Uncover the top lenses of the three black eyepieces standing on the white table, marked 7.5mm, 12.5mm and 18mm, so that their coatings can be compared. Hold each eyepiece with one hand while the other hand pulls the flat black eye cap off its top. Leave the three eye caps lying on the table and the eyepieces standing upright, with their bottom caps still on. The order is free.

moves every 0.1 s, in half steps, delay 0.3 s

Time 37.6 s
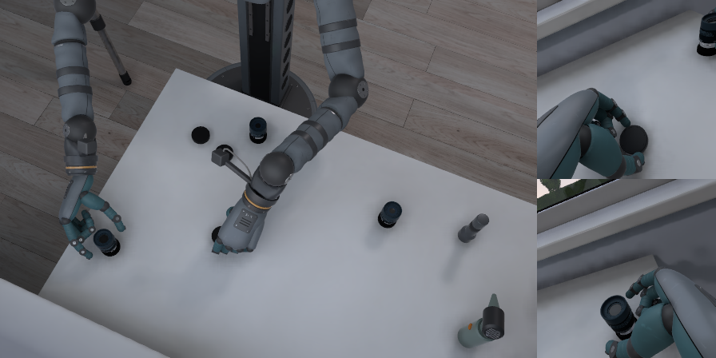C565 R421764337557557441428500431044t515506625i515587626m506543574r490540566l478540559e407717446 L480770340472595512538500593024t516482624i516429625m506457571r490460562l479461557e545738408

R488442521 L506430501t500501500
R483432527e462446520 L509418499t500498500i500501500
R479430530e465440520 L510414497
R478434528e472444520 L512418499t500499500
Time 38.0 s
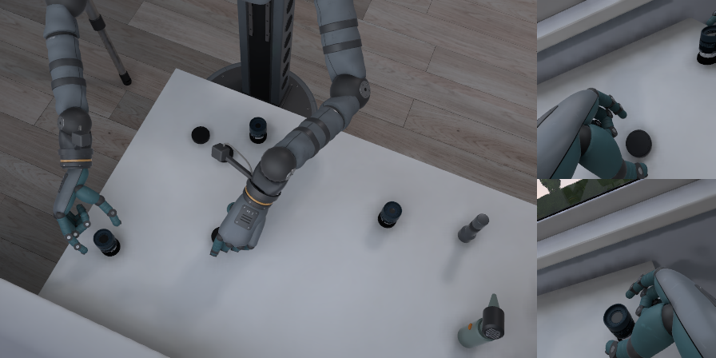C565 R419755339557557440428500431044t515506625i515587626m506543574r490540566l478540559e401712449 L481760340471595512538500593046t515495625i515412626m506457574r490460566l479460559e546735406

R480442527e478454518 L512426499
R485458523e483466515 L509444499
R490470517e490480507 L504462499
R496486508 L503480500
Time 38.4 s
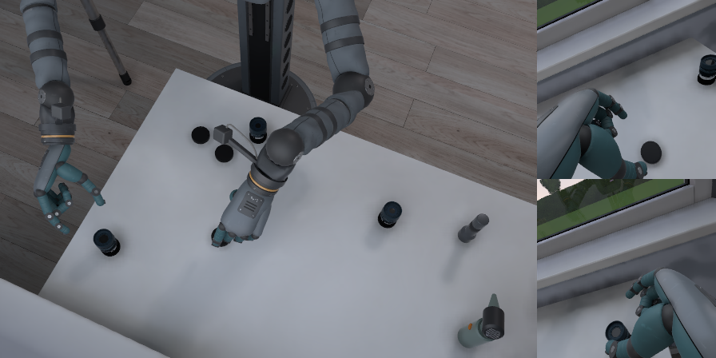C565 R414742344557557440428500431044t515506625i515587626m506543574r490540566l478540559e395702454 L483745339472595511538500593044t515494624i515413625m506457574r490460566l479460559e546729402

R501492504
hold
hold
hold
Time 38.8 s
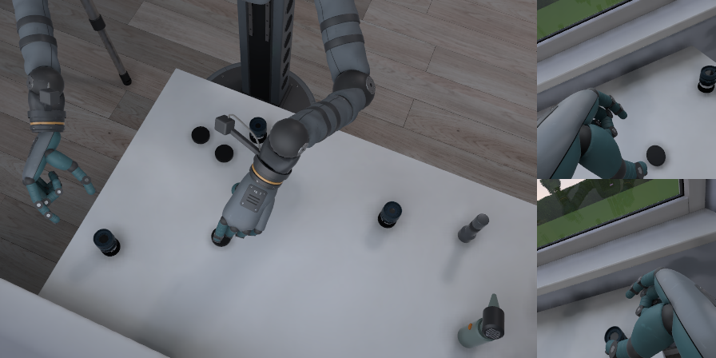C565 R412737346557557441428500431044t515506625i515587626m506543574r490540566l478540559e392697457 L484737338472595512538500593044t515494624i515412625m506457574r490460566l479460559e545724400

hold
R501502502
hold
hold
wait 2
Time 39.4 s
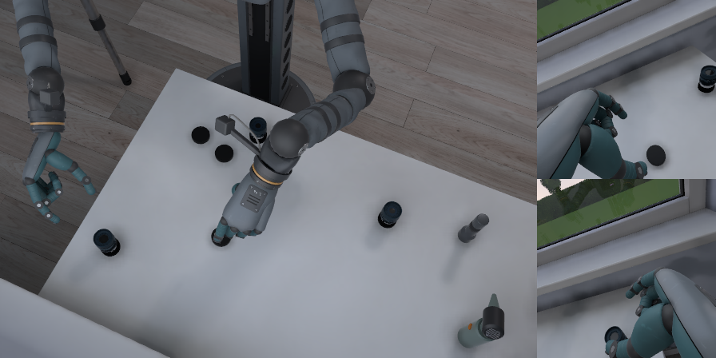C565 R412737346557557441428500431044t515506625i515587626m506543574r490540566l478540559e392697457 L484738338472595512538500593044t515494624i515412625m506457574r490460566l479460559e545725400

hold
hold
hold
hold
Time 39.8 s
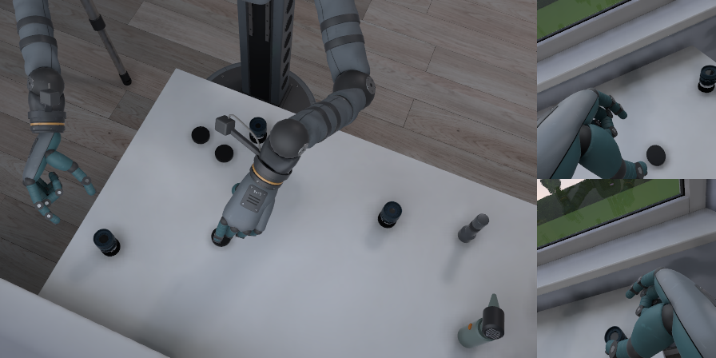C565 R412737346557557441428500431044t515506625i515587626m506543574r490540566l478540559e392697457 L484738338472595512538500593044t515494624i515412625m506457574r490460566l479460559e545725400

hold
hold
hold
hold
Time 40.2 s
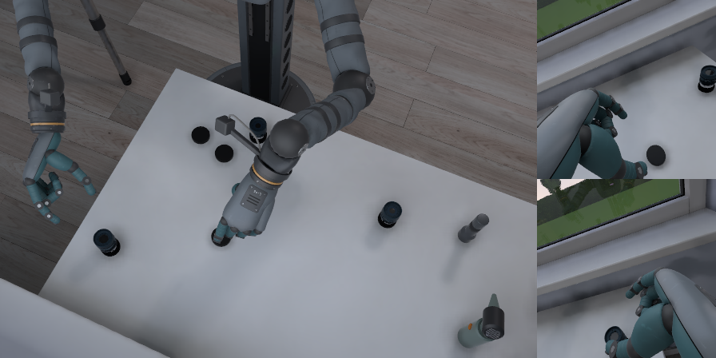C565 R412737346557557441428500431044t515506625i515587626m506543574r490540566l478540559e392697457 L484738338472595512538500593044t515494624i515412625m506457574r490460566l479460559e545725400

done
